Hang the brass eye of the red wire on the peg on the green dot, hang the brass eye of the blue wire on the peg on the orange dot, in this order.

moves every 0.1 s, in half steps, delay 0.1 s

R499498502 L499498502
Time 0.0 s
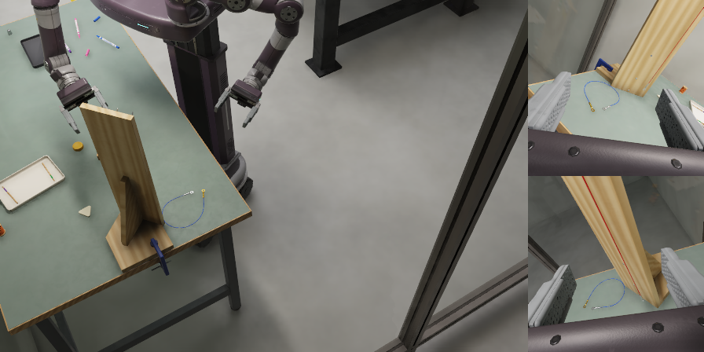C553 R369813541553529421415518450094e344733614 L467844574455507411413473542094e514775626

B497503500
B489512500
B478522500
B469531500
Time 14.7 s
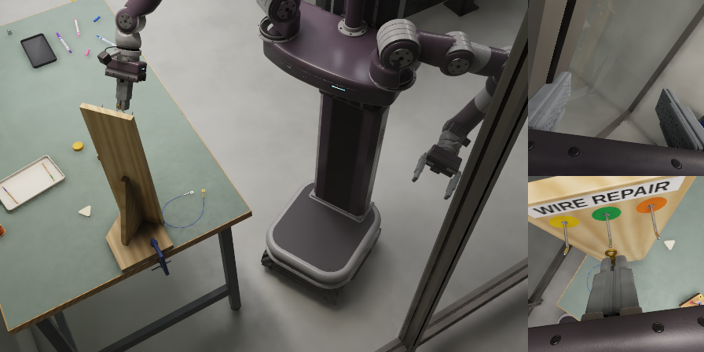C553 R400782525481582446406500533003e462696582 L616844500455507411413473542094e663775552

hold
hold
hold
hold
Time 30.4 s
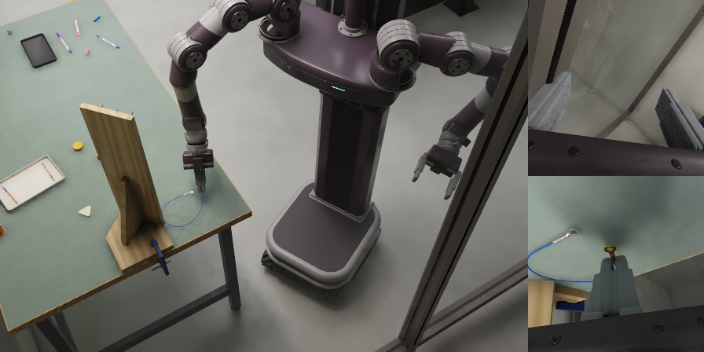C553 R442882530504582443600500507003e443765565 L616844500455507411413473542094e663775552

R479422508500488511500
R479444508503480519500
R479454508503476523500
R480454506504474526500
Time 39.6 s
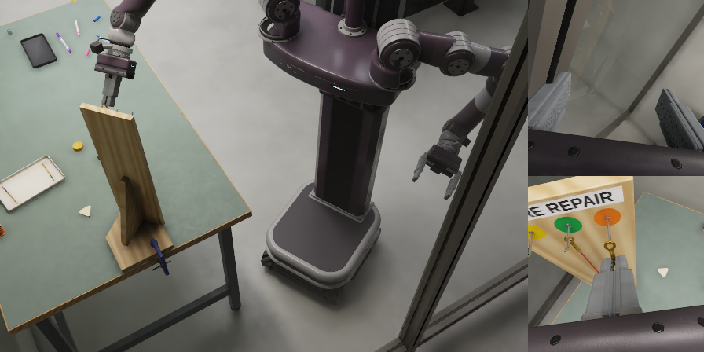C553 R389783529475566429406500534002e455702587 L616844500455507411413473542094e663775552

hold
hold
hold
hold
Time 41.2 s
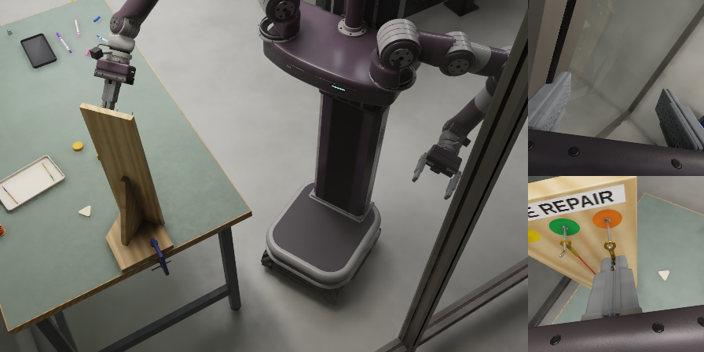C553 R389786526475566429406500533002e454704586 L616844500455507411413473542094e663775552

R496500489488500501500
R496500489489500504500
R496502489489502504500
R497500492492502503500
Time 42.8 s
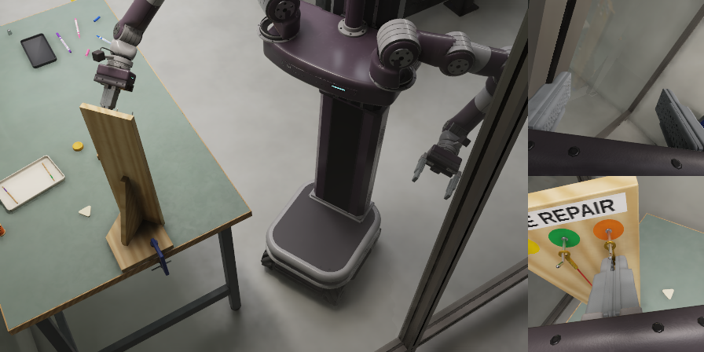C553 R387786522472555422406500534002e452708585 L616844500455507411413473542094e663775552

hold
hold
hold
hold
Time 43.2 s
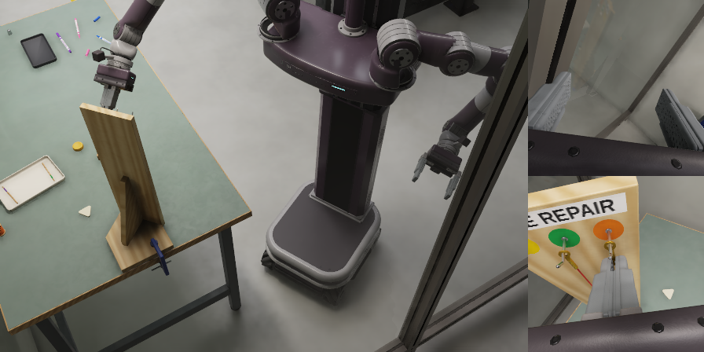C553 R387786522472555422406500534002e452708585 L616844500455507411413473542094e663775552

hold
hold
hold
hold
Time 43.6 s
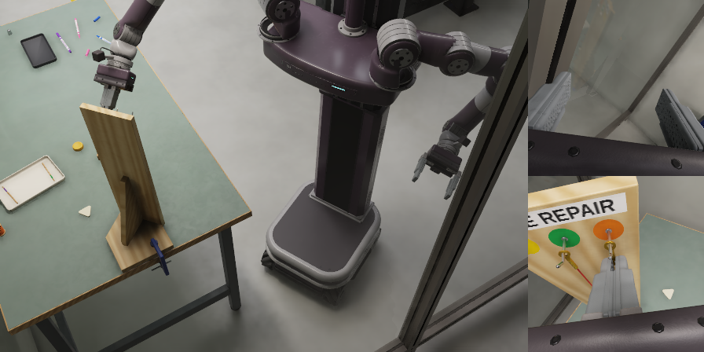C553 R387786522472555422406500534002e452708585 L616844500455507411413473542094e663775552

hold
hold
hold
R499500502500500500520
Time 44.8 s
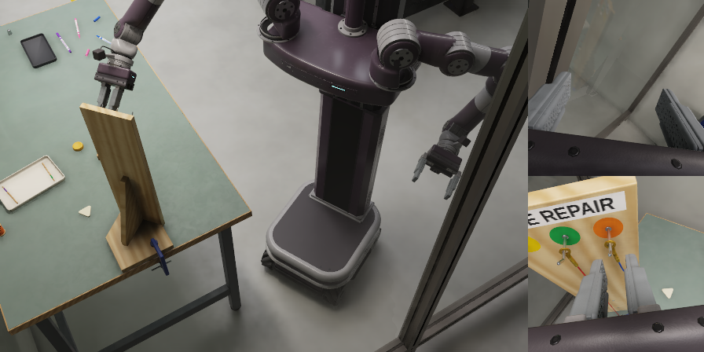C553 R388786524472555422406500534022e452708586 L616844500455507411413473542094e663775552

R519454550
R520426553
R521412551
R519414550500498500500
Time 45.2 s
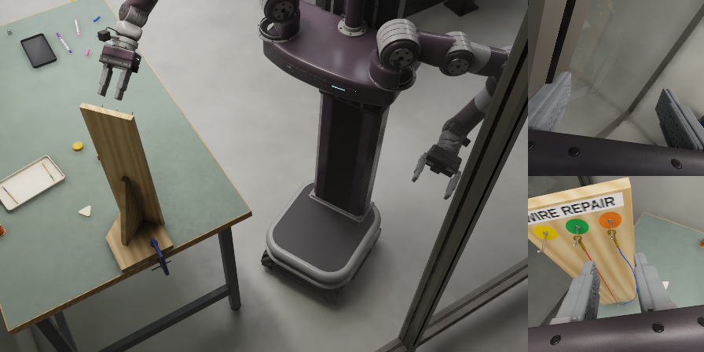C553 R391776534471555422406500534039e459699593 L616844500455507411413473542094e663775552

R511442534
R503478512
hold
hold
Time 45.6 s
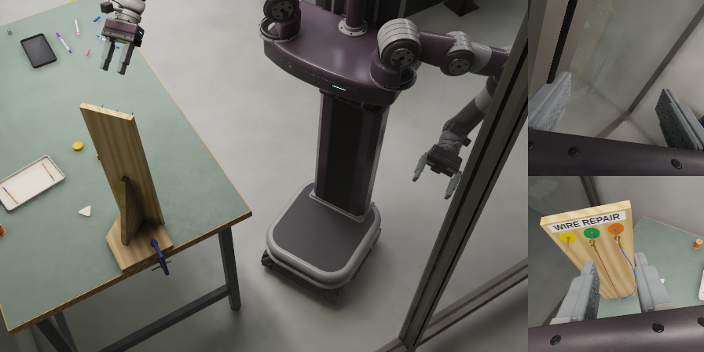C553 R395764542471555421406499534039e466692597 L616844500455507411413473542094e663775552

hold
hold
R500498500
hold
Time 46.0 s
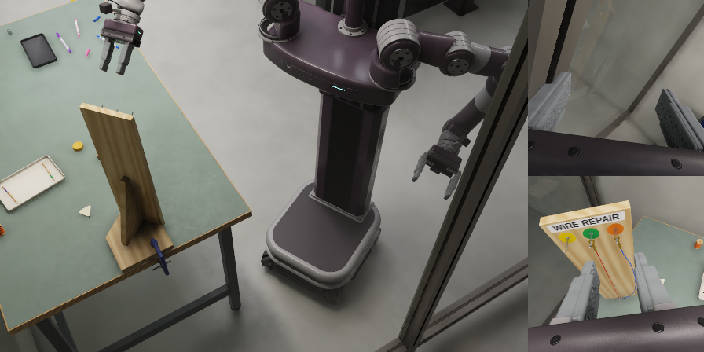C553 R394764541472555421406500534039e466692597 L616844500455507411413473542094e663775552

hold
hold
hold
hold
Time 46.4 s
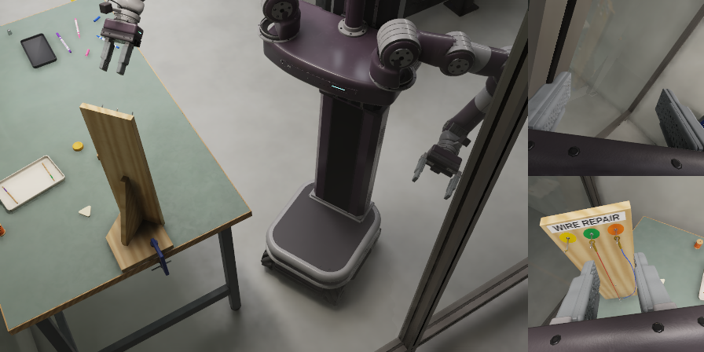C553 R394764541472555421406499534039e466692597 L616844500455507411413473542094e663775552

hold
hold
hold
hold
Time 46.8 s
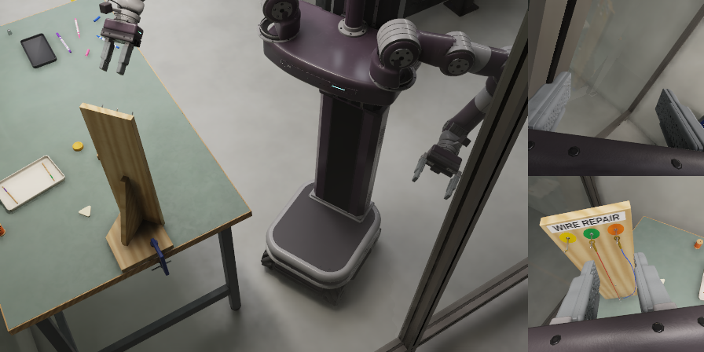C553 R394764541472555421406499534039e466692597 L616844500455507411413473542094e663775552

done
